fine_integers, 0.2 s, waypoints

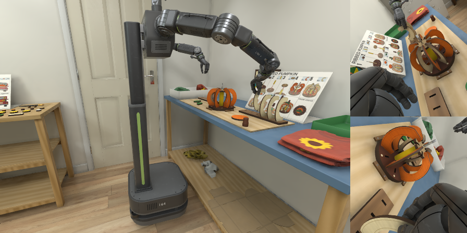R 564 -346 950, 34 3 -94, -8 100 0, 0, tips 13 35 103, 17 47 105, 6 46 104, -8 34 52, -17 33 47. L 489 216 1061, 0 0 -100, -34 94 0, 18, tips 13 -24 104, 20 -55 106, 6 -54 105, -8 -34 55, -18 -33 50. Base. Camera -157 -1122 1088, 26 92 -28, 96 -28 -1
56447,-34556,94993,-1063,27886,178,0,1328,3452,10341,1716,4737,10484,596,4594,10430,-788,3372,5203,-1724,3297,4715,48932,21635,106140,5371,-30908,18,1794,1281,-2414,10426,1980,-5486,10574,567,-5448,10535,-836,-3397,5537,-1774,-3325,4981,0,0,0

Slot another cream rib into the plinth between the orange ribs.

53805,-33689,110169,-1068,27903,211,0,1774,6781,8269,1612,2808,9482,338,3015,9414,-782,3352,4886,-1723,3298,4414,48929,21615,106148,5513,-30852,-23,1849,1281,-2388,10425,1979,-5488,10572,563,-5490,10535,-839,-3463,5519,-1750,-3329,4985,1,-12,0
